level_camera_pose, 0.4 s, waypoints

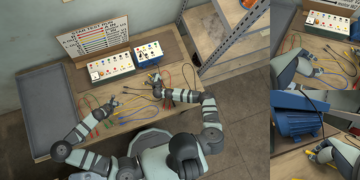R 108 1437 452, -49 78 39, 62 0 79, 1, tips 14 30 104, 13 49 105, 6 37 55, -8 34 49. L -98 1256 225, 74 65 18, 66 -65 -38, 17, tips 12 -19 105, 13 -60 105, 6 -37 63, -9 -34 56. Base. Camera 2268, 0 97 24, 100 0 0
R527859363451578539562500579001t500500500i500500500m500500500r500500500 L476814306574565518566435462017t500500500i500500500m500500500r500500500 B500500500

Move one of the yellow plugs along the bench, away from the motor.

R527859363458585533562500579003t500498500i500502501m500500501r500500501 Li500499500m500499500
